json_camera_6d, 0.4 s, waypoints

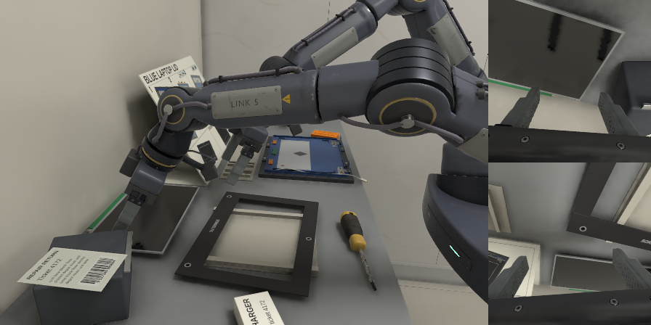R -32 9 826, -46 82 34, 12 44 -89, 108. L -207 89 655, -53 77 36, 4 45 -89, 75. Base. Camera 396, 1 -93 -37
{"right": {"position": [-0.032, 0.009, 0.826], "rotation": [0.877, 0.370, 0.306, 0.124, 0.440, -0.889], "gripper": 0.108}, "left": {"position": [-0.207, 0.089, 0.655], "rotation": [0.849, 0.458, 0.264, 0.038, 0.446, -0.894], "gripper": 0.075}, "base": [0.000, 0.000, 0.000]}

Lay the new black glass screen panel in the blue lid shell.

{"right": {"position": [-0.126, 0.022, 0.802], "rotation": [0.813, 0.579, 0.069, -0.157, 0.331, -0.930], "gripper": 0.108}, "left": {"position": [-0.220, 0.095, 0.658], "rotation": [0.848, 0.460, 0.265, 0.038, 0.446, -0.894], "gripper": 0.075}, "base": [0.000, 0.000, 0.000]}
